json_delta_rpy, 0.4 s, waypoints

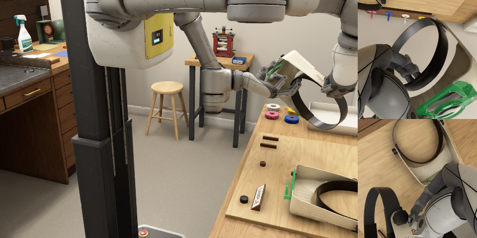R 626 0 1148, -36 66 -65, 16 -64 -75, 0, tips 18 44 131, 19 57 132, 7 48 72, -11 44 65. L 504 111 1151, 65 61 46, -73 33 59, 66, tips 12 -9 134, 27 -90 135, 8 -93 136, -11 -47 60. Base. Camera 571 -1009 1466, -33 85 -40, 93 36 0

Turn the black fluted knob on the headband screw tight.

{"right": {"position": {"x": 1.4, "y": 1.5, "z": 0.8}, "rotation": {"roll": -20.3, "pitch": 28.6, "yaw": -36.9}, "grip": 0.10, "thumb": {"thumb_x": -3.0, "thumb_y": -14.1, "thumb_z": 2.7}, "index": {"index_x": -2.3, "index_y": 14.2, "index_z": 2.7}, "middle": {"middle_x": -0.5, "middle_y": -0.5, "middle_z": 4.4}, "ring": {"ring_x": 0.0, "ring_y": -0.7, "ring_z": 5.1}}, "left": {"position": {"x": -0.3, "y": -0.4, "z": 0.4}, "rotation": {"roll": 0.0, "pitch": 0.0, "yaw": -0.5}, "grip": 0.50, "thumb": {"thumb_x": 5.0, "thumb_y": -46.9, "thumb_z": -11.0}, "index": {"index_x": -3.4, "index_y": 25.0, "index_z": -4.0}, "middle": {"middle_x": -2.2, "middle_y": 24.2, "middle_z": -5.9}, "ring": {"ring_x": 0.0, "ring_y": -0.1, "ring_z": 0.0}}}
